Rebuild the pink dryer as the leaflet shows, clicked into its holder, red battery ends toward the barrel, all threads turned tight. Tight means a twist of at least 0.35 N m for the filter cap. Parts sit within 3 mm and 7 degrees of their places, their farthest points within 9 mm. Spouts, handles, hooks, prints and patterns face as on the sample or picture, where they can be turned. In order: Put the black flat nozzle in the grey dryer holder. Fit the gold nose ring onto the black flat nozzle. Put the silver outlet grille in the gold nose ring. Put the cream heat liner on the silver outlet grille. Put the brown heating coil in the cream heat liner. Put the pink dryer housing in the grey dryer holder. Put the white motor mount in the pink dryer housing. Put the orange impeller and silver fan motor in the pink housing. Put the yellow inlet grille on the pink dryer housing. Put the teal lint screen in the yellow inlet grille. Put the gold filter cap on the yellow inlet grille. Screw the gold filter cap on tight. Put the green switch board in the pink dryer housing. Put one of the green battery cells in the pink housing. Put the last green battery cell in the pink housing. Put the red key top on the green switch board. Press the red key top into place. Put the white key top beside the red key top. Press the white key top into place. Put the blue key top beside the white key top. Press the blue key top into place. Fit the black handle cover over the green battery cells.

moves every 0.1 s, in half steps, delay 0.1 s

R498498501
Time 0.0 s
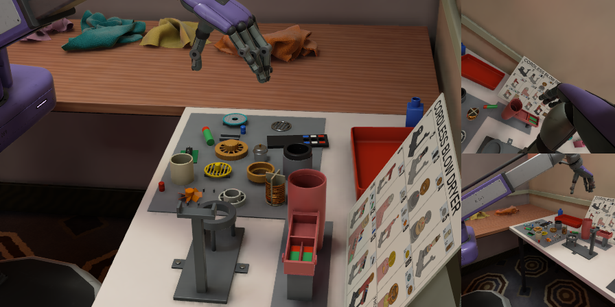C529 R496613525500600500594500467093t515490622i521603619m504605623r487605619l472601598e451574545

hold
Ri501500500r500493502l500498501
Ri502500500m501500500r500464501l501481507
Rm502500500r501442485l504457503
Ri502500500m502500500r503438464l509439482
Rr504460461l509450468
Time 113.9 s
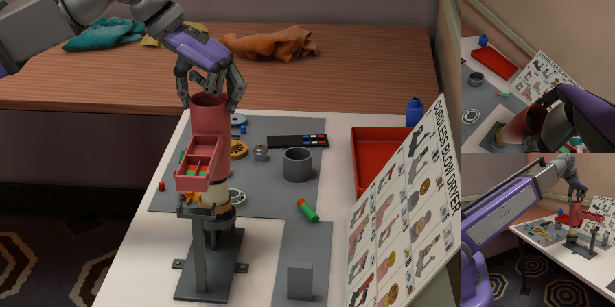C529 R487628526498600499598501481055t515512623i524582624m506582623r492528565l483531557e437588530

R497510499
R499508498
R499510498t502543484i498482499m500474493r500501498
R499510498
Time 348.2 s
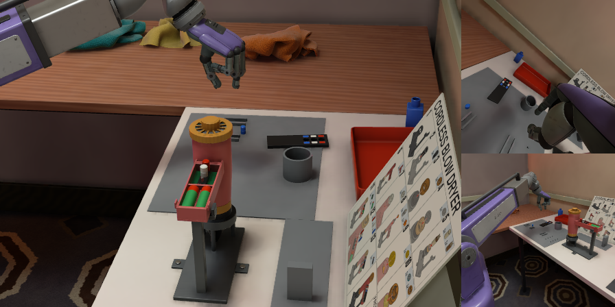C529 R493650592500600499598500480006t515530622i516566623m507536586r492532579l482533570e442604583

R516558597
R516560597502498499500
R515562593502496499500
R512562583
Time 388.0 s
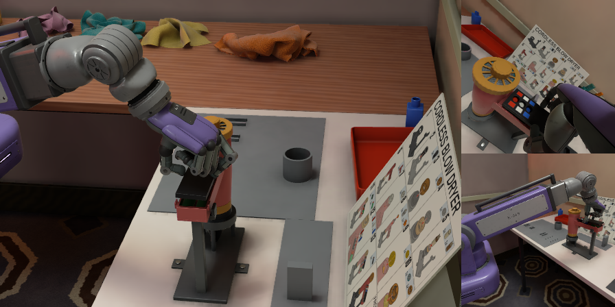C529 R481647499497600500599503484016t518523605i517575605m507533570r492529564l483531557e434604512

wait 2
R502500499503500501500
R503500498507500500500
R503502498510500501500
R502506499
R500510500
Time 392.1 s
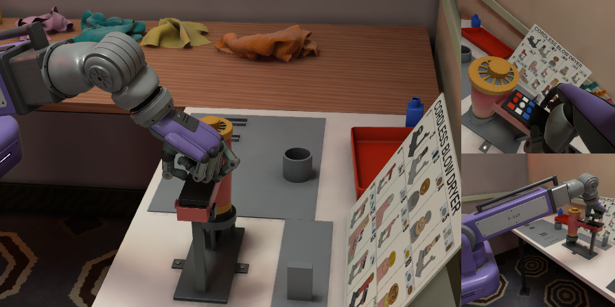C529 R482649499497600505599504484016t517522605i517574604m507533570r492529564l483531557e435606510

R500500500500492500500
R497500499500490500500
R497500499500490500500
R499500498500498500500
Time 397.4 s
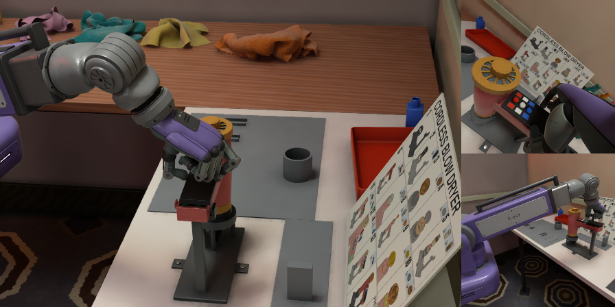C529 R482649499497600505599504488016t517522605i517574604m507533570r492529564l483531557e435606509

R497500499500506500500
R499500498500508500500
R499500498500508500500
R500500500500508500500
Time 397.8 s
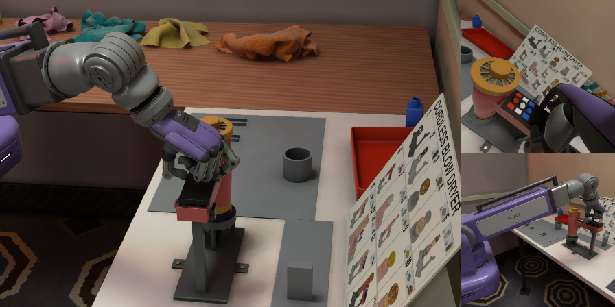C529 R482649499497600505599504484016t517522605i517574604m507533570r492529564l483531557e435606510

R498500501500504500500
R498500501500498500500
R499500498501494502500
R499500498501494502500
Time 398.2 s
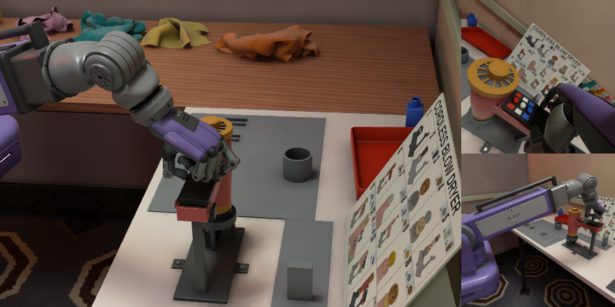C529 R482649500497600505598504481016t517522605i517574604m507533570r492529564l483531557e435606511

hold
hold
hold
R500504500
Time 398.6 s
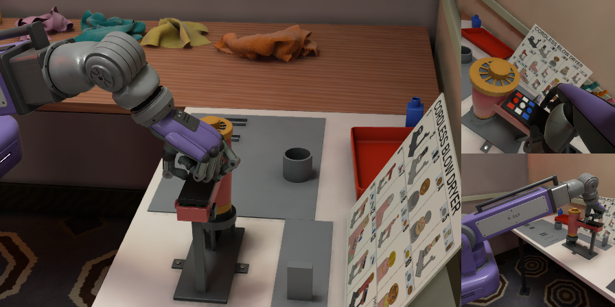C529 R482649499497600505599504484016t517522605i517574604m507533570r492529564l483531557e435606510

R500510500
R499498498
hold
R500498500
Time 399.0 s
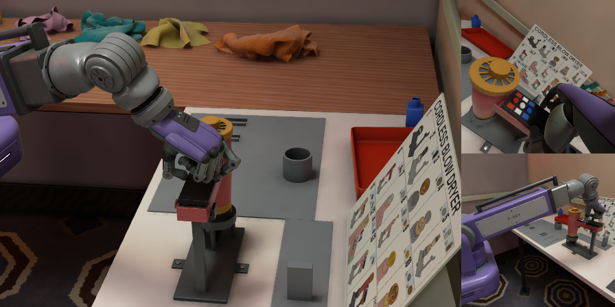C529 R482649499497600505599504484017t517522605i517574604m507533570r492529564l483531557e435606510

R498500501
hold
hold
R500500500500496500500
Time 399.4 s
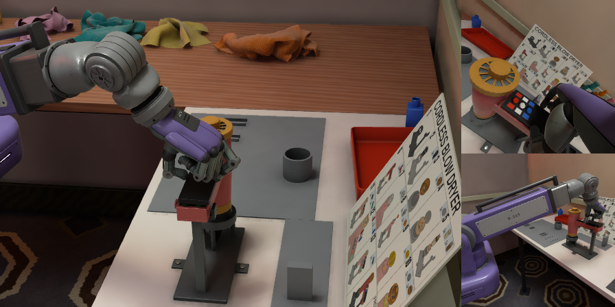C529 R482649500497600505599504484016t517522605i517574604m507533570r492529564l483531557e435606510

R500500500500492500500
R499500498500490500500
R497500499500490500500
R497500499500498500500
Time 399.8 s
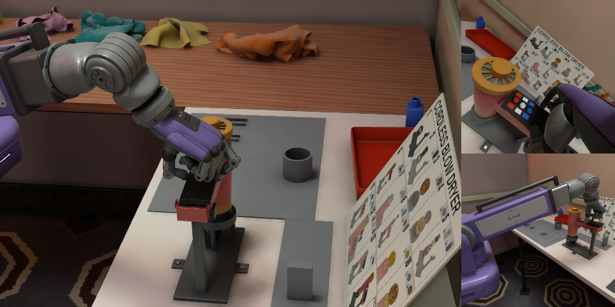C529 R482649499496600505599504489016t517522605i517574604m507533570r492529564l483531557e435606509

R497500499500508500500
R500500500498512501500
R500500500500514500500
R499500498500514500500
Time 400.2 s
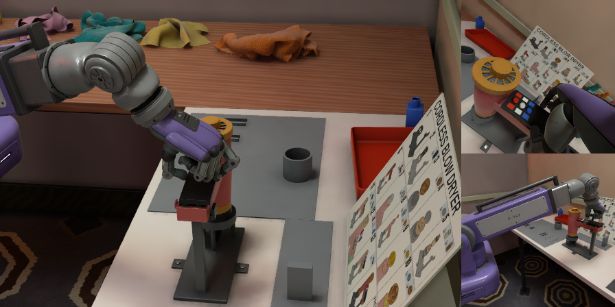C529 R482649500496600505599504485016t517522605i517574604m507533570r492529564l483531557e435606510

R497500499500512500500
R498500501500504500500
R500500500500496500500
R500500500500492500500
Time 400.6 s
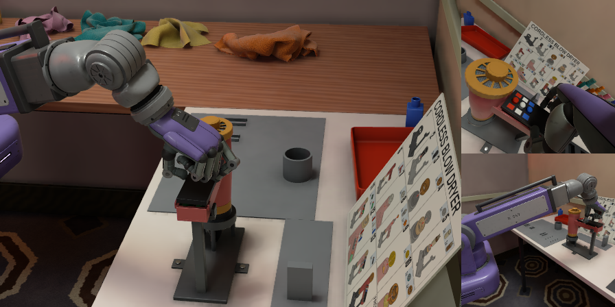C529 R482649500497600505598504479016t517522605i517574604m507533570r492529564l483531557e435606511

R499500498500490500500
hold
hold
R500498500
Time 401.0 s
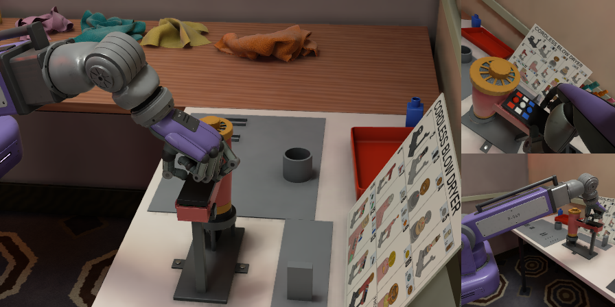C529 R482649499497600505599504484016t518522606i517574604m507533570r492529564l483531557e435606510

hold
hold
hold
R500502500
R500506500
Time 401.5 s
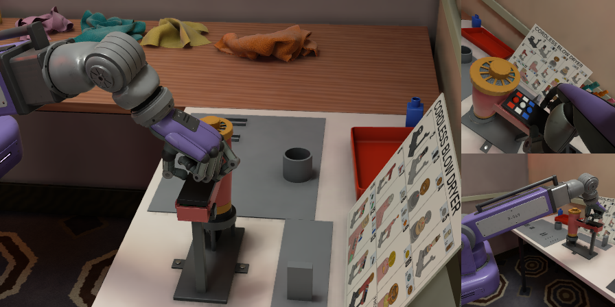C529 R482649500497600505599504484016t518522606i517574604m507533570r492529564l483531557e435606510

R500510500
R500498500
hold
hold
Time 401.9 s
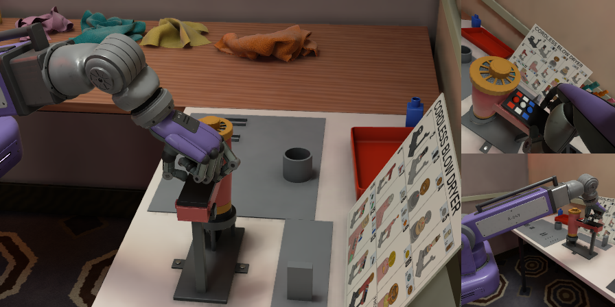C529 R482650500497600505599504484017t518521606i517573604m507533570r492529564l483531557e435606510

hold
hold
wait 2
R497490499
R497482499
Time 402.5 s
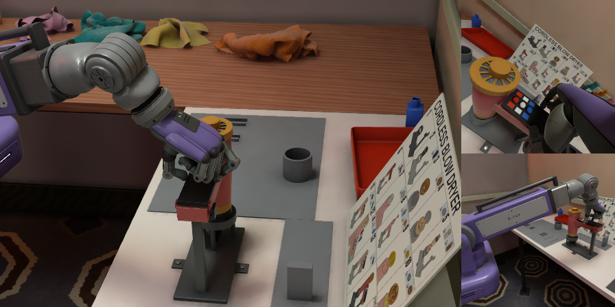C529 R482650500497600505599504484017t518521606i517573604m507533570r492529564l483531557e435606510

R499482498
R500492500
hold
hold
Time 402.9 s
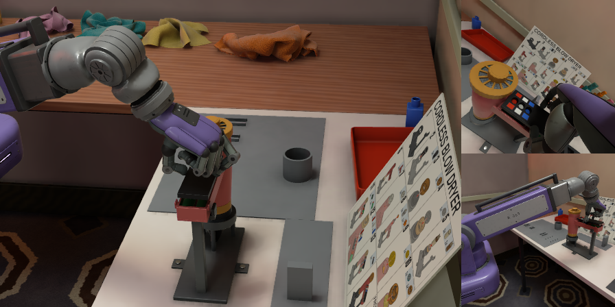C529 R482647500497600505599504484016t517522606i517574604m507533570r492529564l483531557e435604510

hold
R498500497
R497502495
R498504494
R498508497
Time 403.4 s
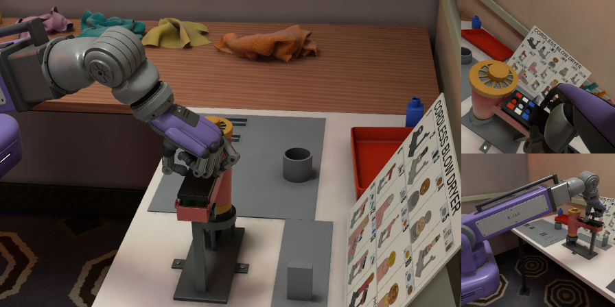C529 R482647499497600505599504484016t517522606i517574604m507533570r492529564l483531557e435604510

R499510498
R499510498
R499510498
R499498498
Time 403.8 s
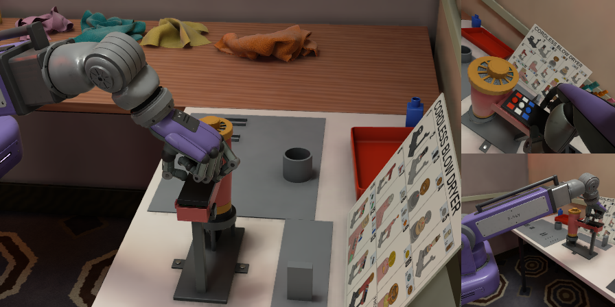C529 R482649499497600505599504484017t517521606i517574604m507533570r492529564l483531557e435606509

hold
hold
hold
hold
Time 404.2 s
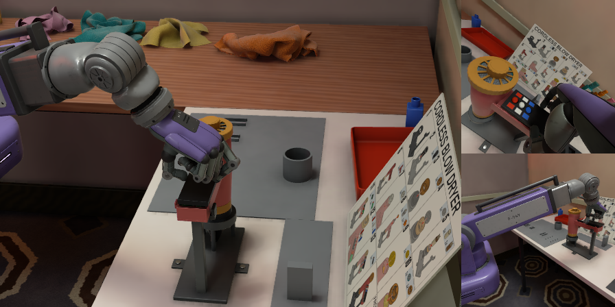C529 R482649499497600505599504484016t517522606i517574604m507533570r492529564l483531557e435606509

hold
R497498499500498500500
R497500499500496500500
R499500498500494500500
R500500500500494500500
R500500500500498500500
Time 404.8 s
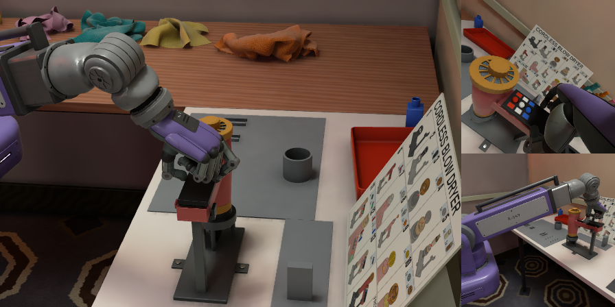C529 R482649499496600505599504487016t517522606i517574604m507533570r492529564l483531557e435605509

R498500501500504500500
R497500499500508500500
R497500499500508500500
R499500498500508500500
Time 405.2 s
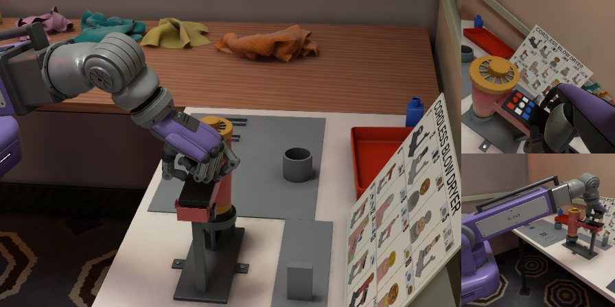C529 R482649499497600505599504485016t517522606i517574604m507533570r492529564l483531557e435606509

R500500500500508500500
R500500500500504500500
R499500498500498500500
R499500498500494500500
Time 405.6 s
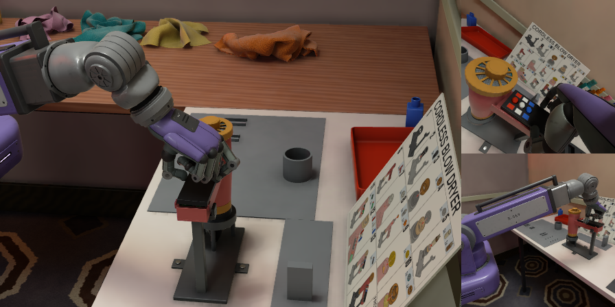C529 R482649499497600505598504481016t516522606i517574604m507533570r492529564l483531557e435606510

R499500498500494500500
hold
hold
hold
